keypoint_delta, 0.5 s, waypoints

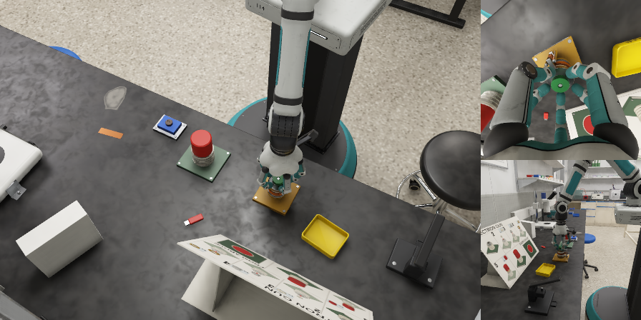R 89 1064 625, 0 100 0, -34 0 -94, 40, tips 0 -28 147, 26 -8 146, 17 22 147, -16 22 147, -27 -9 147. Base. Camera 1153, -1 84 54, 100 1 0

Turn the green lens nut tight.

R499500500441499494561500506t500500500i501500500m500501500r500500500l500499500 B500501500
